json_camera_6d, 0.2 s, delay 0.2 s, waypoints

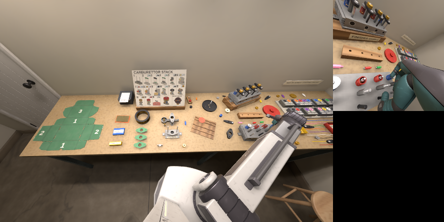R 731 105 776, 8 67 74, 68 -58 45, 22, tips 16 19 106, 16 77 105, 6 36 87, -9 31 78, -18 32 70. Base. Camera 1678, 0 -58 -82
{"arm": {"position": [0.731, 0.105, 0.776], "rotation": [-0.729, -0.470, 0.498, 0.681, -0.578, 0.451], "gripper": 0.022, "thumb": [0.016, 0.019, 0.106], "index": [0.016, 0.077, 0.105], "middle": [0.006, 0.036, 0.087], "ring": [-0.009, 0.031, 0.078], "little": [-0.018, 0.032, 0.070]}, "base": [0.000, 0.000, 0.000]}

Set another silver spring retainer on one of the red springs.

{"arm": {"position": [0.646, 0.063, 0.806], "rotation": [-0.725, -0.351, 0.592, 0.661, -0.594, 0.458], "gripper": 0.023, "thumb": [0.016, 0.019, 0.106], "index": [0.017, 0.078, 0.105], "middle": [0.006, 0.036, 0.087], "ring": [-0.009, 0.031, 0.077], "little": [-0.018, 0.033, 0.071]}, "base": [0.000, 0.000, 0.000]}
